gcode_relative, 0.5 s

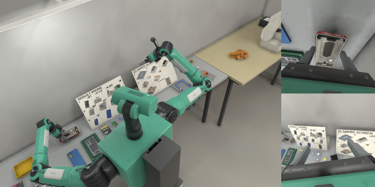R 442 -490 474, 75 14 -65, 14 -99 -5, 110. L 707 175 50, -9 -36 -93, 97 -24 0, 75. Base. Camera -428 334 1357, 54 -45 -71, -71 -70 -9

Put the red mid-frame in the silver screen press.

T1 G91 G1 X-0.3 Y0.3 Z0.2
T2 G91 G1 X-86.8 Y-24.8 Z44.8 A0.2 B0.2 C31.1 S70.6
